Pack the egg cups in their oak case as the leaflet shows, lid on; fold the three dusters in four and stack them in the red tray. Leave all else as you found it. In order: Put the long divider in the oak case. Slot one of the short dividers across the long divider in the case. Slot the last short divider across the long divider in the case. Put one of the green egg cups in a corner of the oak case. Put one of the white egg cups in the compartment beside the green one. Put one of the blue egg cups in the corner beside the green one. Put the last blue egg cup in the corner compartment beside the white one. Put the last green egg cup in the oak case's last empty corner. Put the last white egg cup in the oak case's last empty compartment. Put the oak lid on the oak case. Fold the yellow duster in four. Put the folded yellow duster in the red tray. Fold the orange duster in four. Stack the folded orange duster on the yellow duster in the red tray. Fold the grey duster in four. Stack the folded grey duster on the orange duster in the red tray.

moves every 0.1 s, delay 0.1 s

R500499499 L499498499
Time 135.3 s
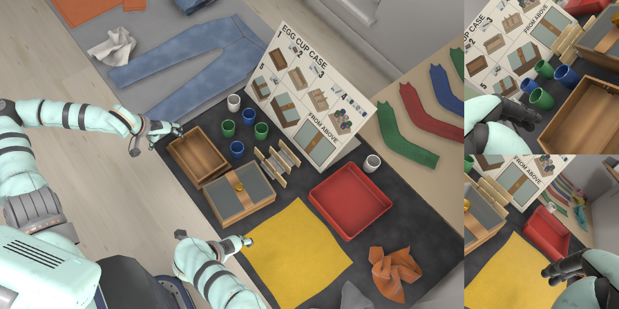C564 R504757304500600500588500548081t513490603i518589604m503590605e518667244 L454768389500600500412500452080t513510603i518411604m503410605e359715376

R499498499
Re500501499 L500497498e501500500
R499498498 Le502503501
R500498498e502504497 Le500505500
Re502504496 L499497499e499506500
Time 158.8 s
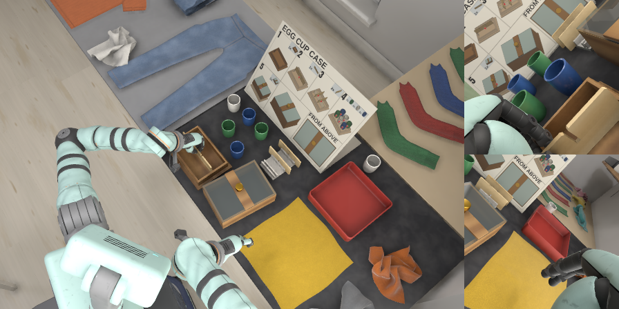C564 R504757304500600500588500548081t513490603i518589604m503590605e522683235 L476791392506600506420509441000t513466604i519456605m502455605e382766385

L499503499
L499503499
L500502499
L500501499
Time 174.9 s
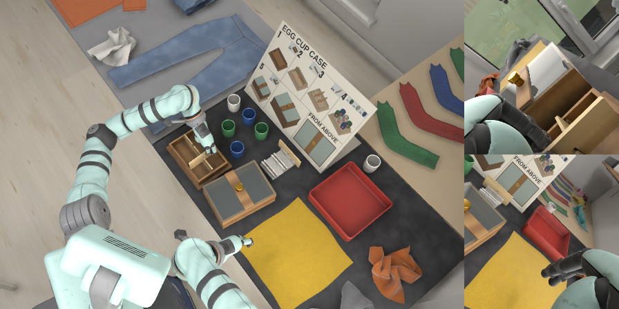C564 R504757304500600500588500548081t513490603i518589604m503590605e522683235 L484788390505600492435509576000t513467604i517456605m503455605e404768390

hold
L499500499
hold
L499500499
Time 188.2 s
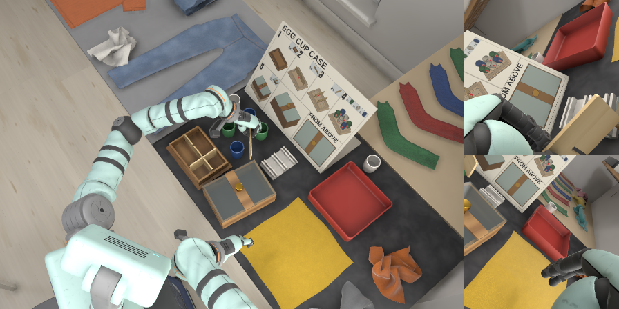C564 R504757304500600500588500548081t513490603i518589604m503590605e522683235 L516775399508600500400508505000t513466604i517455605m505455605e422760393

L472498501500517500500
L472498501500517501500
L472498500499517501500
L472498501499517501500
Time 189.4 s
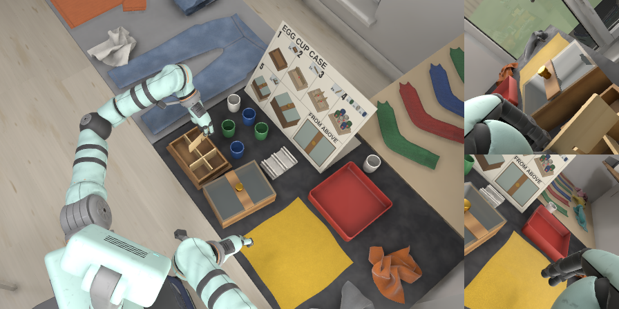C564 R504757304500600500588500548081t513490603i518589604m503590605e522683235 L479775401506600495432508573000t514466604i517455605m505455605e401756393

L486512500499509501500e499508498
L493514499
L497512498
L499507498
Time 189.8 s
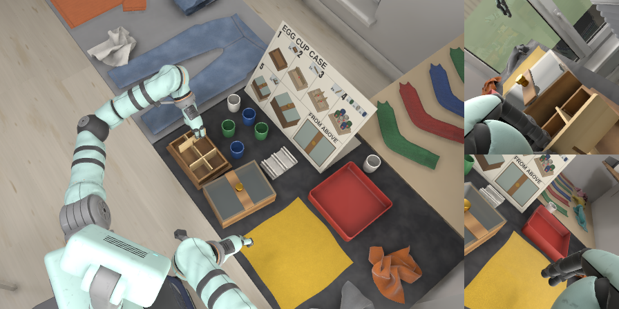C564 R504757304500600500588500548081t513490603i518589604m503590605e522683235 L476780401505600493438509578000t514466604i517455605m505455605e400758392

hold
L499498499501501500500
hold
L499498499500500500500
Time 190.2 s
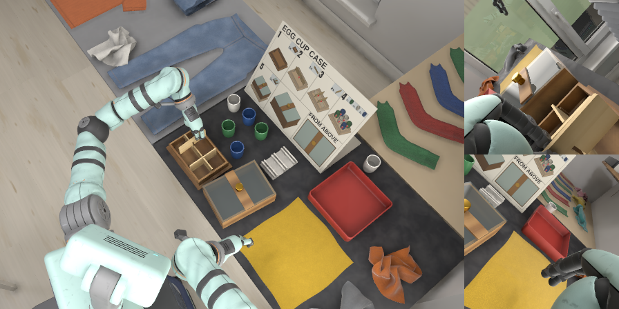C564 R504757304500600500588500548081t513490603i518589604m503590605e522683235 L475781401505600494439508579000t514466604i517455605m505455605e399760392

hold
L500499499499501500500
L500500499499502500500
L499500499499502499500
L499500499499502499500
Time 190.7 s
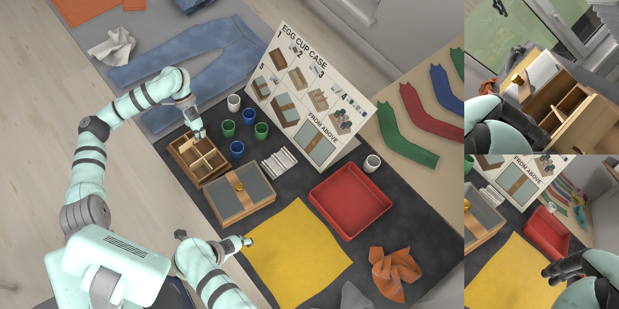C564 R504757304500600500588500548081t513490603i518589604m503590605e522683235 L476782401505600492440509579000t514466604i517455605m505455605e400760392

L499500499498503499500t504475487i499518491m499510494
L499500500
L499499500499501500500
L499498498500501500500
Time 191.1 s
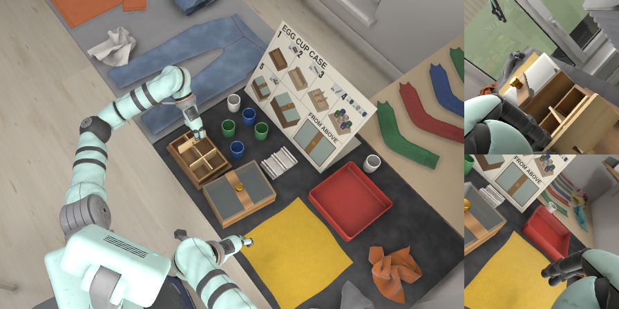C564 R504757304500600500588500548081t513490603i518589604m503590605e522683235 L475783401506599490443512581000t514466604i518455605m506455605e401760392

L499498498
Li498517492m498511494
L500499499
L500501499500500501500
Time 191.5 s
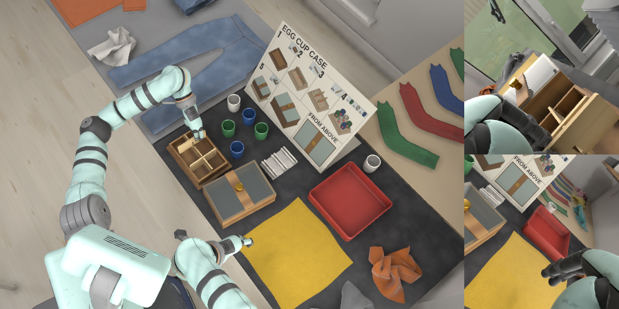C564 R504757304500600500588500548081t513490603i518589604m503590605e522683235 L475783401506599490443512582000t514466604i518455605m507456605e401760392

L500502499m497512493
L500503499
L499503499m498510494
L499504498m500505498
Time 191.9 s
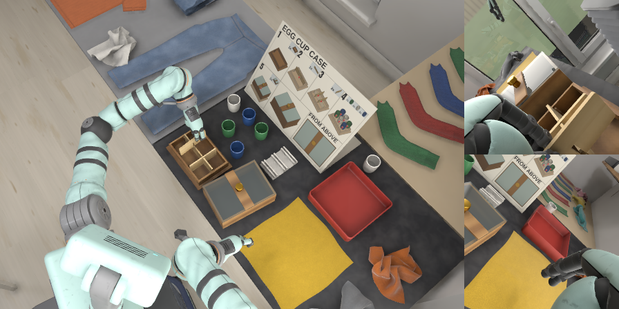C564 R504757304500600500588500548081t513490603i518589604m503590605e522683235 L476785401505599489443511582000t515466604i518455606m503457604e401761392

L499504498i498518491m501503499
L500502499t502475487m500505498
L500501499
L499501499
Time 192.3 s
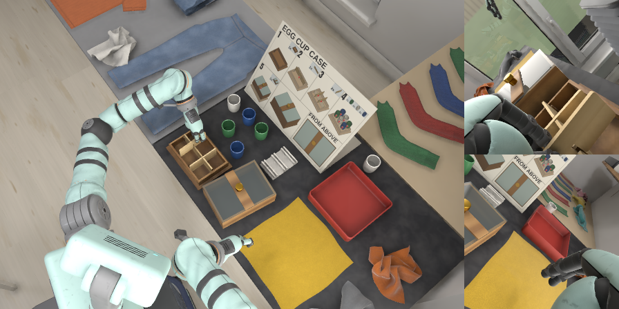C564 R504757304500600500588500548081t513490603i518589604m503590605e522683235 L475787401505599489443511582000t514466604i518455606m503455605e401762392

L499502499
L500502498
L500501498
L499501499
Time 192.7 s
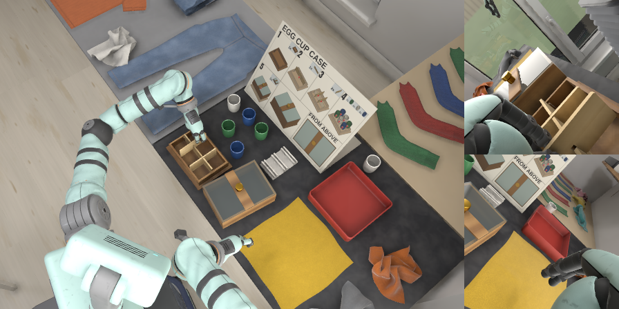C564 R504757304500600500588500548081t513490603i518589604m503590605e522683235 L476788401505599489443511582000t514466604i518455606m502455605e401763391

L499502499
L500502499
L500502499
L499503498
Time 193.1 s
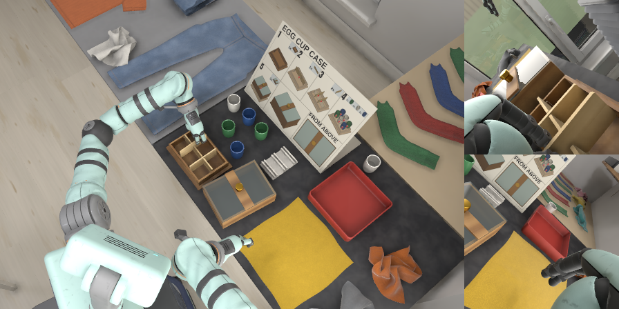C564 R504757304500600500588500548081t513490603i518589604m503590605e522683235 L476790401505599489443511582000t514465604i518455606m502455605e402764391

L499504498t502476488
L499504499
L499503499
L500503499
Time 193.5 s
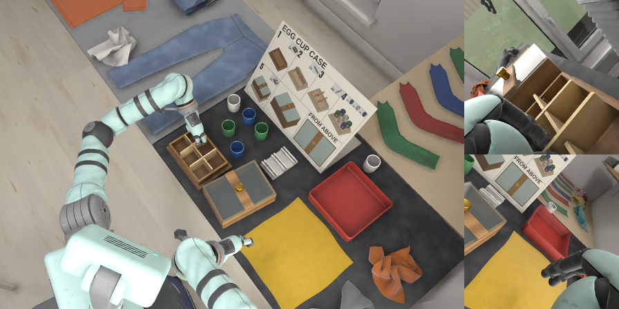C564 R504757304500600500588500548081t513490603i518589604m503590605e522683235 L475792401505599489443511582000t514466604i518455606m502455605e401766390

L500503499
L499502499
L499502499
L500502499
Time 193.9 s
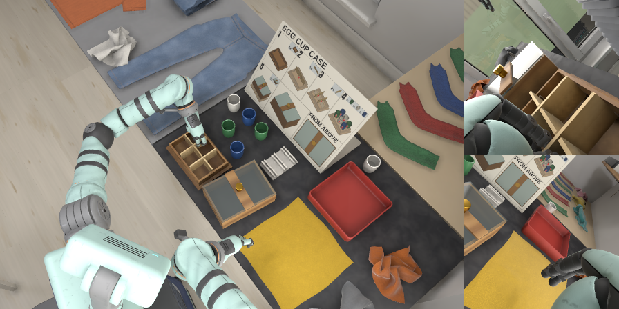C564 R504757304500600500588500548081t513490603i518589604m503590605e522683235 L475794401505599489443512582000t514466604i518455606m502455605e401767390

L500498499
hold
hold
hold
